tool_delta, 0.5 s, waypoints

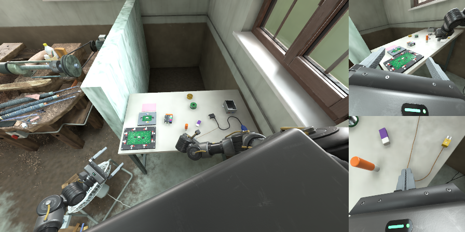R 134 824 399, 41 77 50, 77 0 -63, 1. L -324 693 233, 58 7 81, 74 38 -56, 110. Base. Camera 852, 0 81 59, 100 0 0

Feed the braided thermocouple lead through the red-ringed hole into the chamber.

R463443478498500503504 L500500500 B500500500
